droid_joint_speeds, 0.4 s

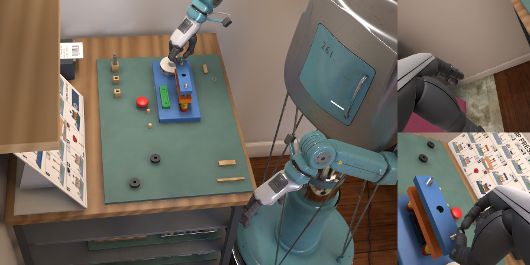R joints -52 53 28 121 51 -38 6, 279 -438 927, 0 0 -100, 99 11 0, 3, tips 18 33 106, 19 59 108, 6 44 65. L joints 0 6 -25 120 -12 -81 25, 390 124 921, 0 0 -100, -100 0 0, 96, tips 15 12 123, 21 -106 124, 4 -106 125. Torso joints 429. Base. Camera 1028 626 2105, -41 -51 -76, -83 55 8

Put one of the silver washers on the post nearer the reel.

[0.03, 0.01, -0.04, -0.03, 0.00, 0.02, -0.01, 1.00, 0.000, 0.000, 0.000, 0.000, 0.000, 0.000, 0.000, 0.000, 0.000, 0.00, 0.00, 0.00, 0.00, 0.00, 0.00, 0.00, 0.00, 0.000, 0.000, 0.000, 0.000, 0.000, 0.000, 0.000, 0.000, 0.000, 0.000, 0.000, 0.000, 0.000]
